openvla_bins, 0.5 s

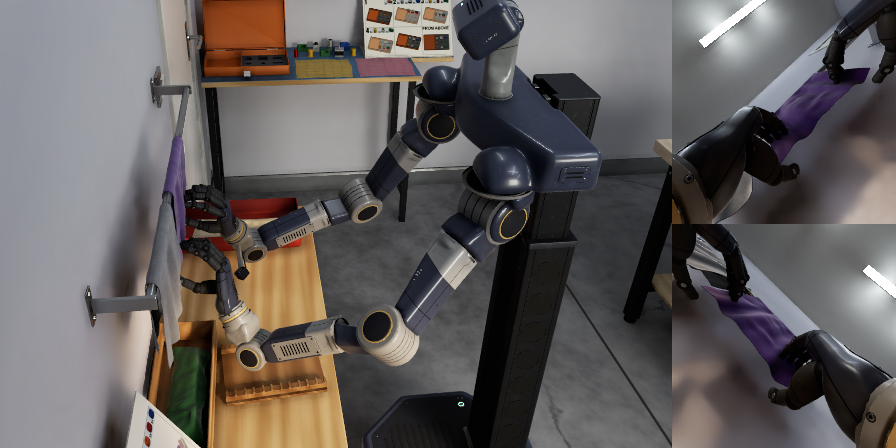R -337 -29 1502, -88 -18 -45, 48 -50 -72, 50, tips 15 14 124, 21 79 126, 4 79 125, -13 80 121, -28 82 109. L -309 72 1347, -92 -37 -15, -39 92 9, 50, tips 15 -15 124, 21 -79 125, 4 -79 125, -12 -79 122, -28 -82 109. Base. Camera 1057, 1 -84 -54

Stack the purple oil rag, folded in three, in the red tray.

127 124 125 128 128 128 132 128 128 128 128 128 128 128 128 128 128 128 128 128 128 128 127 124 125 128 128 128 132 128 128 128 128 128 128 128 128 128 128 128 128 128 128 128 128 128 128
